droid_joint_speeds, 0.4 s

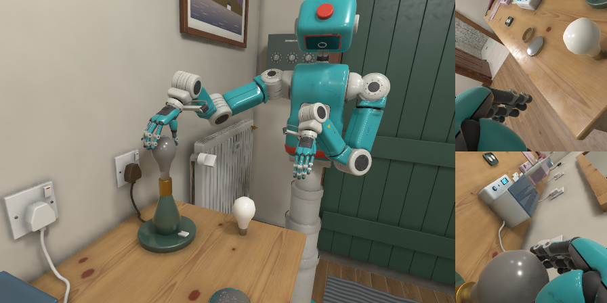R joints 56 43 -21 79 38 -79 16, 461 -295 247, 10 -2 -99, 98 -17 10, 63, tips 10 -8 81, 14 69 82, 3 70 83, -8 70 80, -19 69 68. L joints 15 -1 -50 133 -22 -115 37, 254 -8 162, 0 0 -100, -100 0 0, 63, tips 10 8 81, 14 -69 82, 3 -70 83, -8 -70 80, -19 -69 68. Torso joints 421. Camera 949 75 420, -88 -37 -30, -40 92 3

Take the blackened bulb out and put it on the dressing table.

[-0.06, -0.01, 0.00, -0.02, -0.01, 0.07, 0.00, 0.00, 0.000, 0.000, 0.000, 0.000, 0.000, 0.000, 0.000, 0.000, 0.000, 0.000, 0.000, 0.000, 0.000, 0.000, 0.000, 0.00, 0.00, 0.00, 0.00, 0.00, 0.00, 0.00, 0.00, 0.000, 0.000, 0.000, 0.000, 0.000, 0.000, 0.000, 0.000, 0.000, 0.000, 0.000, 0.000, 0.000, 0.000, 0.000, 0.000]
